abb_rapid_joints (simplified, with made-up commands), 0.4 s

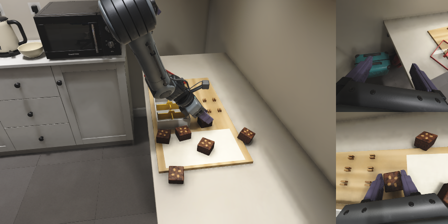R joints 4 63 -70 92 24 -28 -102, 368 -429 54, 66 -11 -74, -16 -99 0, 44. L joints 21 66 -42 84 -36 14 -136, 523 385 221, 49 -54 -68, -74 -67 0, 94. Torso joints 652. Base. Camera -89 -1013 626, 36 71 -61, 89 -45 0
T_ROB_R: MoveAbsJ [3.5,63.1,-70.2,91.9,24.4,-28.4,-102.3], v10, fine, tool0;
T_ROB_R: g_MoveTo 43.6;
T_ROB_L: MoveAbsJ [21.0,65.8,-42.5,84.3,-35.6,13.7,-136.2], v10, fine, tool0;
T_ROB_L: g_MoveTo 94.0;
Set_torso [651.7];
Set_base [0.0,0.0,0.0];

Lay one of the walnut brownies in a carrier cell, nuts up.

T_ROB_R: MoveAbsJ [3.2,67.0,-69.5,97.7,23.8,-30.8,-102.0], v80, fine, tool0;
T_ROB_R: g_MoveTo 43.1;
